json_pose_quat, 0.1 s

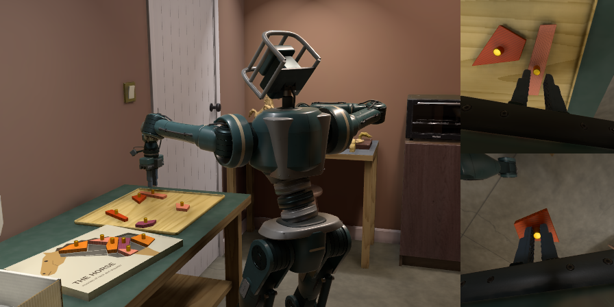R 303 -264 159, -1 -1 -100, 99 16 -1, 12. L 599 312 63, 1 0 -100, 54 -84 0, 22. Base. Camera -1455 997 616, 87 -45 -20, -46 -89 -2
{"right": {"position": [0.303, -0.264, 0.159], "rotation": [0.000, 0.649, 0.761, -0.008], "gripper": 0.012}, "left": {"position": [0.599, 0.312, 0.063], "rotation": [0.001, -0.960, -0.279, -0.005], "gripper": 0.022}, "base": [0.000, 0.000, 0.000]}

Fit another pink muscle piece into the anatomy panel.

{"right": {"gripper": 0.000}, "left": {"position": [0.597, 0.312, 0.047]}}
